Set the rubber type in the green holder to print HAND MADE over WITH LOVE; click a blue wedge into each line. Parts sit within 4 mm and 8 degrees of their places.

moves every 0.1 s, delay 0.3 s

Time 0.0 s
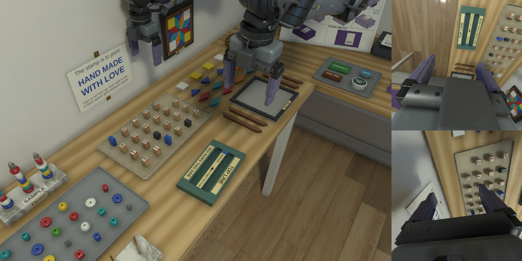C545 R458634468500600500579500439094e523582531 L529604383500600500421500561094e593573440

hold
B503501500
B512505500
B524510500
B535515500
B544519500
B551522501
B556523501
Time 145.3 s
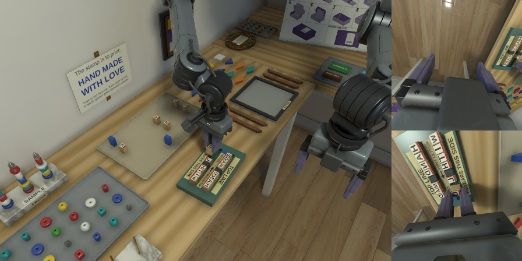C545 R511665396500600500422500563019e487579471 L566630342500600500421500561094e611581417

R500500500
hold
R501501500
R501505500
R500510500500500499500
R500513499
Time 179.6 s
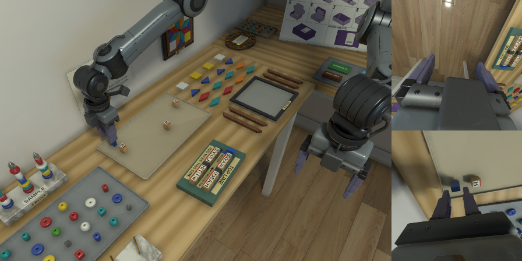C545 R430670411500600501580500439030e494580465 L566630342500600500421500561094e610581417

R499505500
R500503500
hold
hold
R500499500500500500479
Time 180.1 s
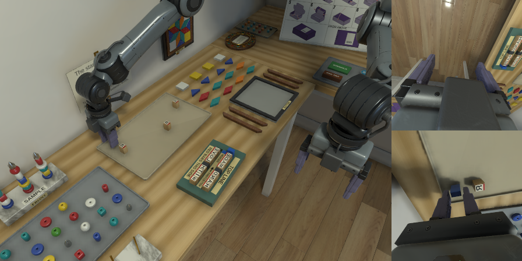C545 R430675411500600501580500439030e491579463 L566630342500600500421500561094e610581417

hold
hold
hold
hold
hold
hold
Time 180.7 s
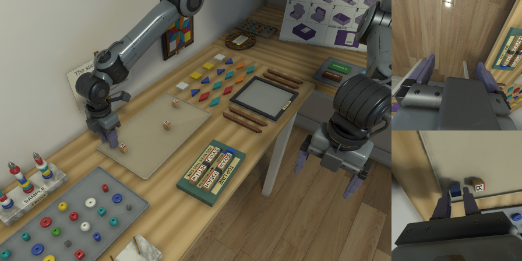C545 R430675411500600501580500439026e491579463 L566630342500600500421500561094e610581417

hold
R500495499
R501487499500499500500
R506477500500494500500
R513471500500487500500
R528475499500475500500
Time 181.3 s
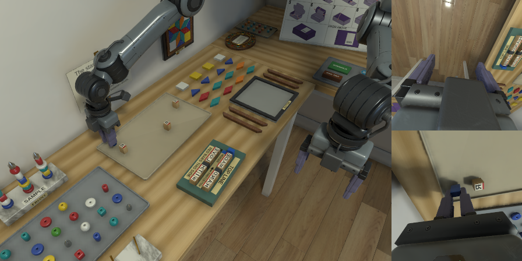C545 R430673411500600500580500440019e491579463 L566630342500600500421500561094e610581417

R541483498500463500500
R549492498500454499500
R550498498500450499500
R549500498500448499500
R550501498500448499500
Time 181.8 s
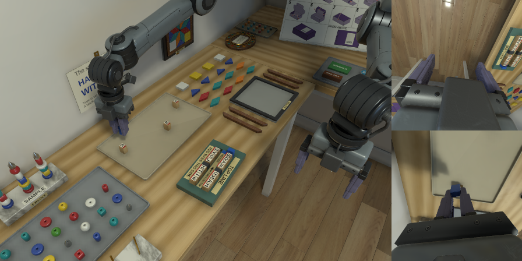C545 R441662410499600500596501472019e501582472 L566630342500600500421500561094e610581417

R550501497500448500500e498498519
R550501498500448500500e493497517
R551501498500448499500
R549500498500448499500
R549500497500449499500
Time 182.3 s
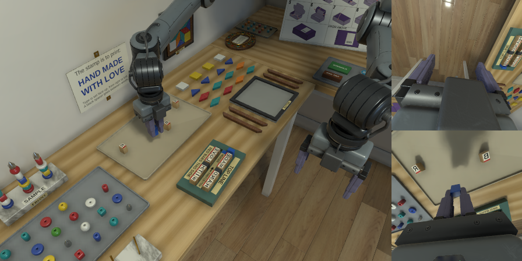C545 R471661408499600500571501571019e504582484 L566630342500600500421500561094e610581417

R550501497500449499500
R550501498500449500500
R548501499500449500500
R544504499501452499500
R539506498501458499500e490499478
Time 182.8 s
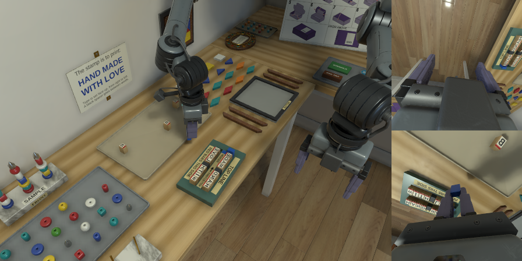C545 R499661407500600499480500598019e493579487 L566630342500600500421500561094e610581417

R525509498500470500500e492498483
R512509499500481500500
R503506500500491500500
hold
hold
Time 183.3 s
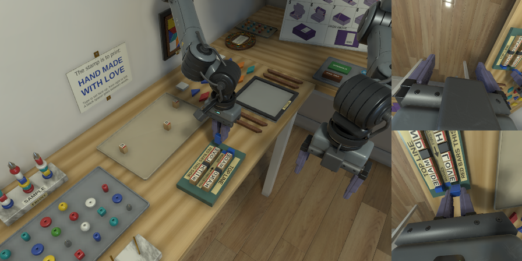C545 R518664406500600500421500561019e485578478 L566630342500600500421500561094e611581417

R500500500
R500501500
R500506500
R499510499
R500512499
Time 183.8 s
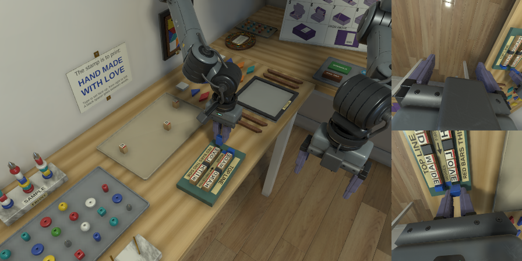C545 R519665406500600500416500554019e484577476 L566630342500600500421500561094e611581417

R500511499
R500510500
R499509499
R500507499
R500505500
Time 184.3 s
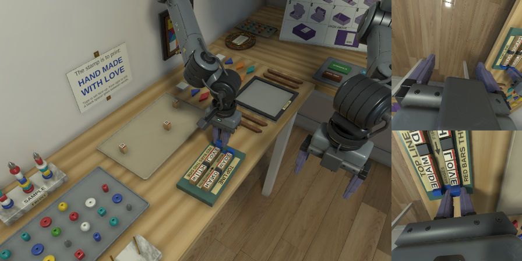C545 R518671406500600500416500554019e483577474 L566630342500600500421500561094e611581417

hold
hold
hold
R500503500
R500505500
R500508500
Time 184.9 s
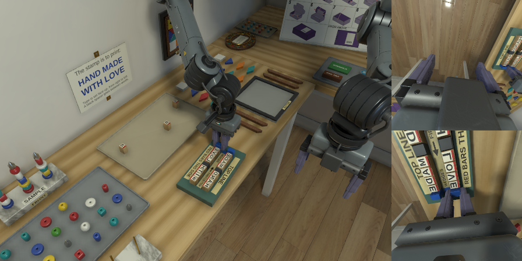C545 R518673406500600500416500554019e482577473 L566630342500600500421500561094e611581417

R500510500
R500511500
R500512500
hold
hold
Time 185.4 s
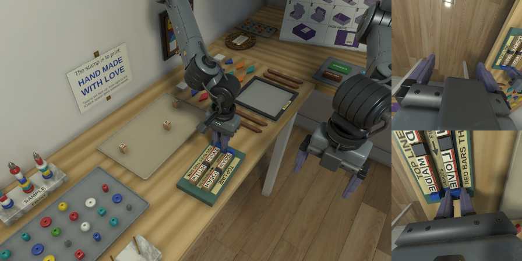C545 R518674406500600500416500554019e482577472 L566630342500600500421500561094e611580417

R500508500
R500504500
R500500500
R500498499
R500497499
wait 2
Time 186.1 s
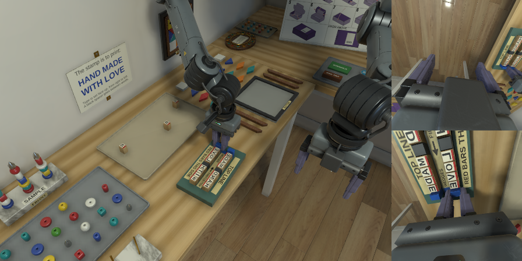C545 R518674406500600500416500554019e482577473 L566630342500600500421500561094e610581417

R500498499
R500499499500500499511
hold
hold
hold
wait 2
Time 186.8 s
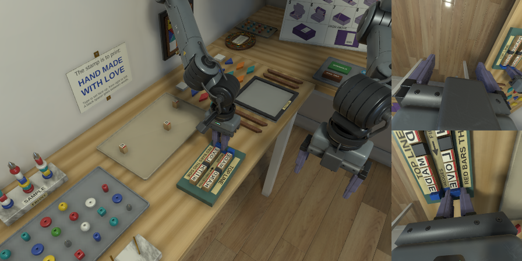C545 R518674406500600500416500554019e482577473 L566630342500600500421500561094e610581417

R501500502
R501496501
R500489501500500500530
R500478500
R503467498
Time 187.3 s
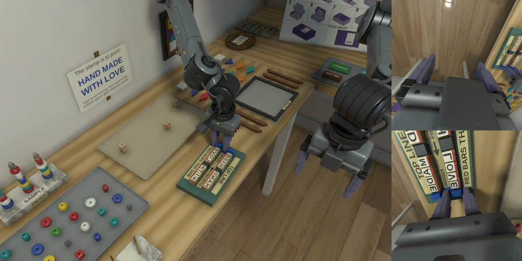C545 R518673406501600500416501554030e482577473 L566630342500600500421500561094e611581417

R509458492500500500500e524508508
R510457491e543513504
R512462489e562514501
R513468488500500500500e575511499
R511478492e562505499
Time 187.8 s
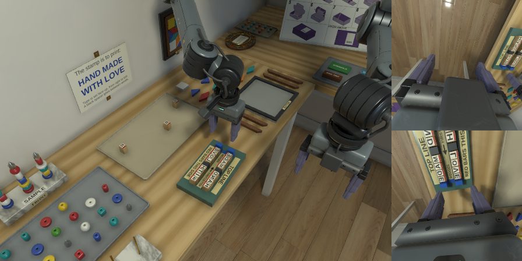C545 R520659404500600499416501554060e487578476 L566630342500600500421500561094e611581417

R506487495e538500499
R502494498
hold
R500500500
hold
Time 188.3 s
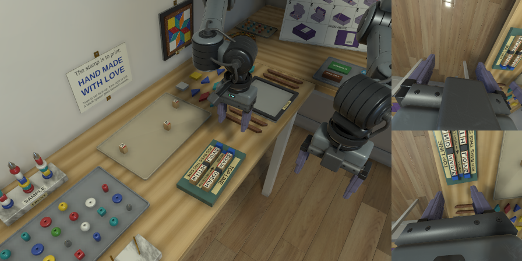C545 R525644399501600499416501555060e517583476 L566630342500600500421500561094e610581417

hold
hold
hold
hold
hold
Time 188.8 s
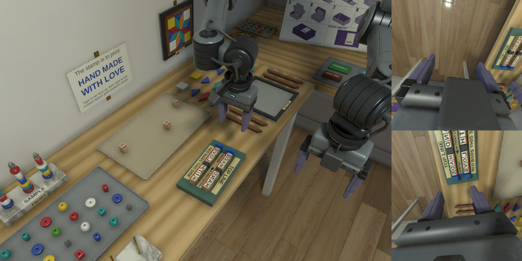C545 R525644399500600500416501555060e518583476 L566630342500600500421500561094e610581417

hold
hold
hold
hold
hold
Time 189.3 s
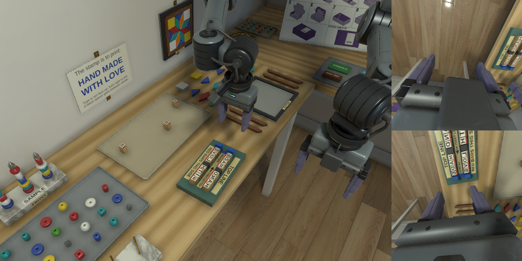C545 R525644399500600500416501555060e518583476 L566630342500600500421500561094e611581417

done
